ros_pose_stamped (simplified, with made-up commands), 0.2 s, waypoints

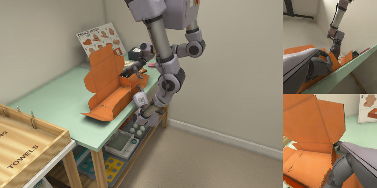R 288 -119 802, -22 73 -65, 96 5 -27, 96, tips 15 -37 107, 29 133 104, 5 133 106, -19 133 102, -45 125 81. L 187 -46 746, 60 -63 -50, -38 32 -87, 0, tips 32 -78 95, 26 -110 121, 5 -40 64, -11 -38 59, -27 -36 54. Base. Camera -287 881 1430, 37 -76 -53, -90 -44 -1
right_pose: {position: {x: 0.2879, y: -0.1188, z: 0.8024}, orientation: {x: -0.664, y: -0.620, z: -0.183, w: 0.377}}
right_gripper: {position: 0.0960}
right_thumb: {thumb_x: 0.0148, thumb_y: -0.0375, thumb_z: 0.1067}
right_index: {index_x: 0.0291, index_y: 0.1329, index_z: 0.1038}
right_middle: {middle_x: 0.0050, middle_y: 0.1330, middle_z: 0.1056}
right_ring: {ring_x: -0.0190, ring_y: 0.1331, ring_z: 0.1018}
right_little: {little_x: -0.0450, little_y: 0.1251, little_z: 0.0810}
left_pose: {position: {x: 0.1866, y: -0.0462, z: 0.7461}, orientation: {x: -0.346, y: 0.792, z: -0.471, w: 0.175}}
left_gripper: {position: 0.0000}
left_thumb: {thumb_x: 0.0324, thumb_y: -0.0779, thumb_z: 0.0947}
left_index: {index_x: 0.0265, index_y: -0.1105, index_z: 0.1209}
left_middle: {middle_x: 0.0050, middle_y: -0.0402, middle_z: 0.0642}
left_ring: {ring_x: -0.0112, ring_y: -0.0375, ring_z: 0.0589}
left_little: {little_x: -0.0268, little_y: -0.0362, little_z: 0.0544}
base: {forward: 0.0000, left: 0.0000, turn_left: 0.000}

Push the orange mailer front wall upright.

right_pose: {position: {x: 0.2844, y: -0.1011, z: 0.7976}, orientation: {x: -0.704, y: -0.554, z: -0.243, w: 0.372}}
right_thumb: {thumb_x: 0.0145, thumb_y: -0.0379, thumb_z: 0.1062}
right_index: {index_x: 0.0291, index_y: 0.1301, index_z: 0.1058}
right_middle: {middle_x: 0.0050, middle_y: 0.1331, middle_z: 0.1055}
right_ring: {ring_x: -0.0189, ring_y: 0.1332, ring_z: 0.1017}
right_little: {little_x: -0.0454, little_y: 0.1254, little_z: 0.0816}
left_pose: {position: {x: 0.1863, y: -0.0463, z: 0.7454}, orientation: {x: -0.348, y: 0.793, z: -0.469, w: 0.173}}
left_thumb: {thumb_x: 0.0323, thumb_y: -0.0780, thumb_z: 0.0948}
left_index: {index_x: 0.0266, index_y: -0.1111, index_z: 0.1213}
left_middle: {middle_x: 0.0050, middle_y: -0.0402, middle_z: 0.0643}
left_ring: {ring_x: -0.0115, ring_y: -0.0375, ring_z: 0.0589}
base: {forward: -0.0002, left: -0.0001, turn_left: 0.000}
